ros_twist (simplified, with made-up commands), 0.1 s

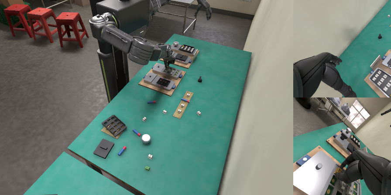R 308 101 44, 2 1 -100, -14 99 0, 5, tips 14 28 104, 13 52 105, 6 38 52, -9 36 47, -18 35 43. L 328 465 264, 0 0 -100, -100 0 0, 81, tips 13 10 103, 18 -89 104, 3 -90 105, -11 -90 102, -24 -88 86. Base. Camera 811 -768 763, -43 55 -72, 79 62 0

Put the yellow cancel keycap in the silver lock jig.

right_twist: {linear: {x: -0.006, y: -0.006, z: -0.005}, angular: {x: 0.00, y: 0.00, z: 0.00}}
right_gripper: {position: 0.004}
right_thumb: {thumb_x: -0.005, thumb_y: -0.036, thumb_z: 0.010}
right_index: {index_x: -0.005, index_y: 0.035, index_z: 0.010}
right_middle: {middle_x: 0.000, middle_y: 0.000, middle_z: 0.000}
right_ring: {ring_x: 0.000, ring_y: 0.000, ring_z: 0.000}
right_little: {little_x: 0.000, little_y: 0.000, little_z: 0.000}
left_twist: {linear: {x: 0.000, y: 0.000, z: 0.000}, angular: {x: 0.00, y: 0.00, z: 0.00}}
left_gripper: {position: 0.081}
left_thumb: {thumb_x: 0.000, thumb_y: 0.000, thumb_z: 0.000}
left_index: {index_x: 0.000, index_y: 0.000, index_z: 0.000}
left_middle: {middle_x: 0.000, middle_y: 0.000, middle_z: 0.000}
left_ring: {ring_x: 0.000, ring_y: 0.000, ring_z: 0.000}
left_little: {little_x: 0.000, little_y: 0.000, little_z: 0.000}
cmd_vel: {linear: {x: 0.000, y: 0.000}, angular: {z: 0.00}}
